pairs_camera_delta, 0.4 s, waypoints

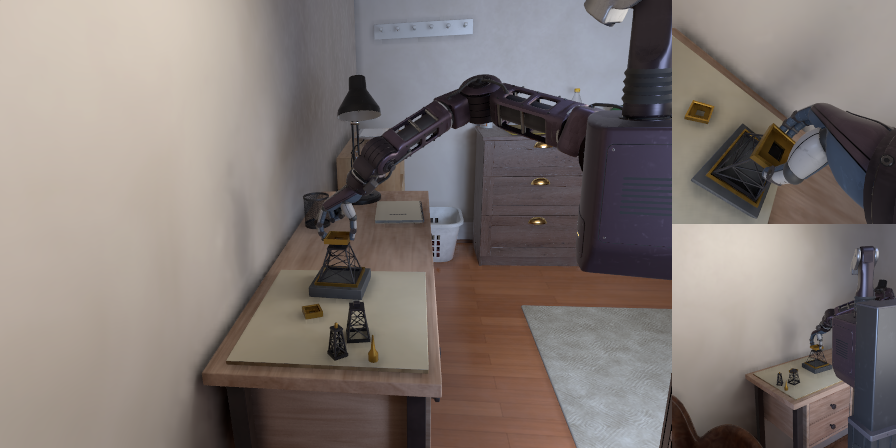R 4 25 1143, 5 94 32, -97 -2 23, 48, tips 13 8 104, 21 69 105, 6 69 105, -8 35 47, -18 35 43. Base. Camera 529, -5 -95 -32

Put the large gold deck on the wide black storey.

position x=+1 y=+8 z=+3 grip=-15 thumb thumb_x=+1 thumb_y=+19 thumb_z=-3 index index_x=-2 index_y=-10 index_z=-1 middle middle_x=+0 middle_y=-10 middle_z=-2 ring ring_x=+0 ring_y=+0 ring_z=+0 little little_x=+0 little_y=+0 little_z=+0
